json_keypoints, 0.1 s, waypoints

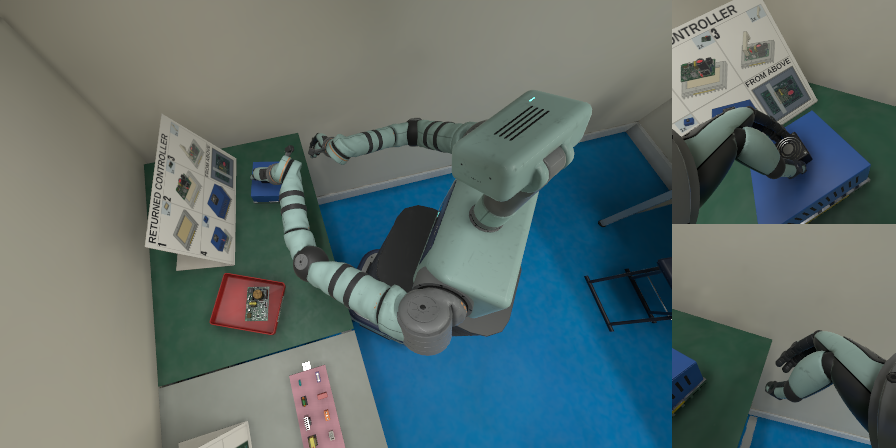R 548 -200 90, 41 20 -89, 46 -89 1, 24, tips 13 21 105, 17 58 106, 3 58 105. L 646 -40 86, 16 -34 -93, -89 -45 1, 36, tips 14 -15 106, 17 -64 106, 4 -64 106. Base. Camera 230 348 1005, 12 -34 -93, -90 -43 3
{"right": {"points": [498.6, -224.0, 197.2, 537.4, -180.0, 90.3, 557.8, -219.2, 90.7], "thumb": [12.6, 21.2, 104.6], "index": [17.3, 57.6, 105.9], "middle": [3.5, 58.2, 105.4]}, "left": {"points": [626.7, 0.6, 197.0, 620.6, -52.5, 86.0, 670.6, -27.3, 85.3], "thumb": [14.2, -15.2, 105.6], "index": [17.2, -63.5, 106.0], "middle": [3.7, -64.2, 105.8]}, "base": [0.0, 0.0, 0.000]}

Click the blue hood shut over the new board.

{"right": {"points": [497.9, -223.9, 197.4, 536.8, -179.8, 90.5, 557.3, -219.2, 90.9], "thumb": [12.5, 21.3, 104.6], "index": [17.3, 58.4, 105.9]}, "left": {"points": [625.9, 0.9, 192.5, 626.5, -48.9, 81.4, 663.0, -30.6, 80.9], "thumb": [15.3, -25.5, 104.6], "index": [17.2, -56.6, 104.8], "middle": [3.8, -61.5, 105.2]}, "base": [0.3, 0.2, 0.001]}
